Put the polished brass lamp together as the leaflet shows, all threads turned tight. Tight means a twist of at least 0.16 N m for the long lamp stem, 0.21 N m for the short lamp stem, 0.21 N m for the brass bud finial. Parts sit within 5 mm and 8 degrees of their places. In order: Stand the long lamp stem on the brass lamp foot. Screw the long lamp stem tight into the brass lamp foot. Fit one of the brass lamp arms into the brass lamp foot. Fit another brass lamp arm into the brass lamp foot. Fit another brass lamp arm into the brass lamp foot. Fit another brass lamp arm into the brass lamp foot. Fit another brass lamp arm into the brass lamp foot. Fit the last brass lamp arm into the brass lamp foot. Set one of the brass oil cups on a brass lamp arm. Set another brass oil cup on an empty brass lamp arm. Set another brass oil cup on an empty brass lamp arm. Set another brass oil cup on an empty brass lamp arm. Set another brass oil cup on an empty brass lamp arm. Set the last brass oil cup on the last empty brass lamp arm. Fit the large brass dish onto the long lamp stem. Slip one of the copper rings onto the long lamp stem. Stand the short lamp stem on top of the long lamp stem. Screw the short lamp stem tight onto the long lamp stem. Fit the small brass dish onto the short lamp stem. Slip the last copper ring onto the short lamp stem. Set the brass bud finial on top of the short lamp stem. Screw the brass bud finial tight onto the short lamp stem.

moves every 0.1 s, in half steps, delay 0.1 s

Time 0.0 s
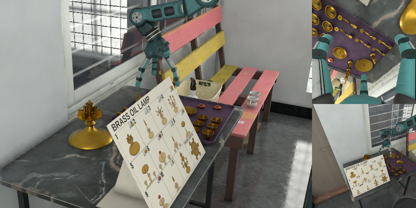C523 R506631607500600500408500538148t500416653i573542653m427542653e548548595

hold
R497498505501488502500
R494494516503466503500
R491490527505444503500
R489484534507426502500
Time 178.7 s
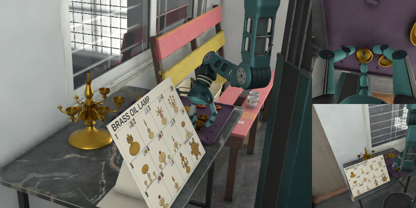C523 R548672601500600500564500577048t500468653i528516653m472516653e583606553

Rt500503499i496498499m504497499
Rt500505497i493496496m508496496
Rt500509496i489494494m512493494
hold
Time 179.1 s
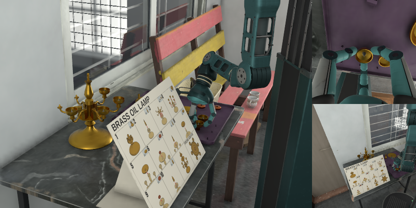C523 R548672601500600500564500577037t500473652i523513652m477513652e583606553

Ri490494496
Rm510494496
R500500500
hold
R500490500
R500472500
R491464502508482502500
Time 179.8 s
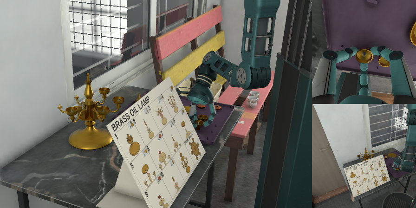C523 R548672601500600500564500577036t500473652i523513652m478513652e583606553

R475470507521452506500
R462480509531430509500
R455490510533420510500
R453494511533416508500
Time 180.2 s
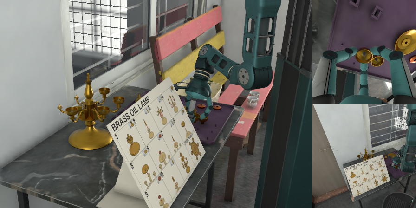C523 R543665603494599513538490592036t500473652i523513652m478513652e584605553

R452494513534416506500
R450494512530414505500
R449492510529412502500
R446490507527412500500
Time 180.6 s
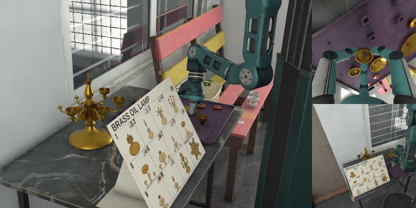C523 R533664605476593527478468592036t500473652i523513652m478513652e585606555

R443488504526412497500
R437482502525412495500
R434478499524412490500
R430474496522412488500
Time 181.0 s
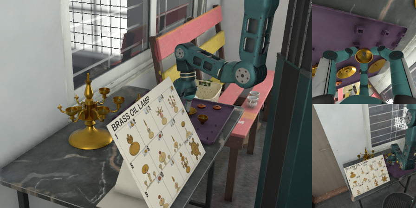C523 R520661606460589524428454551036t500473652i523513652m478513652e581606560

R426470495521412485500
R420464495520412483500
R412456495518414480500
R404446494517414478500
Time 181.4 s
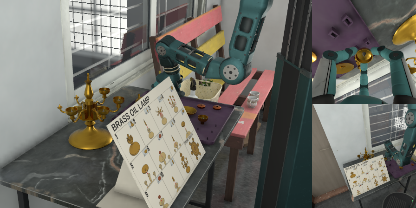C523 R504655605458590510409460488036t500473652i523513652m478513652e569605566

R395436494512416472500
R392428493509420471500i491493496m510493496
R390422492504426472500i491493496m510493496
R390422490502428473500i491493496m510493496
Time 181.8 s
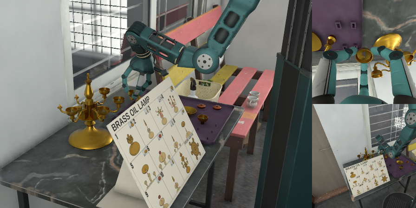C523 R482641604474597497429479433036t500473652i523513652m478513652e545597572

R390422490501426477500i491493497m510493496
R392422493503422484500i491493497m510493496
R390424492503418490500i491493496m510493496
R390426492504416495500i490493496m510493496
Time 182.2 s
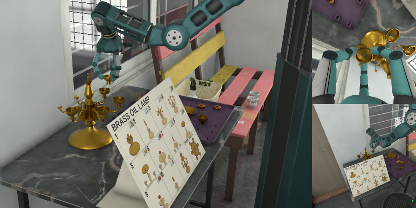C523 R459625602496599490474490404036t500473652i523513652m478513652e519577575

R392426491504416499500i491493496m510493496
R406434493505424504500i491493496m510493496
R427448493505442506500i491493496m510493496
R453468496504464507500i491493496m510493496
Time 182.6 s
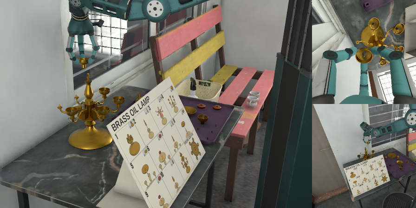C523 R437609600505600494533493406036t500473652i523513652m478513652e504555574

R480486498503484505500i491493496m510492496
R494498500i491492496m510492496
R498500501499500502500i491492496m510492496
R500502500i491492496m510492495
